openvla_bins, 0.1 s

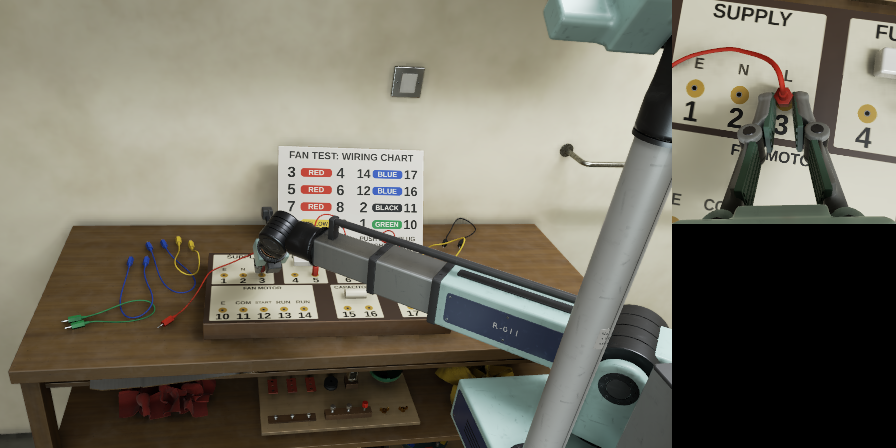R -178 103 1430, -27 38 89, 94 -8 32, 14. Base. Camera 884, 9 -87 -49

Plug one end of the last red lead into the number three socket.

128 128 128 128 128 128 0 128 128 128
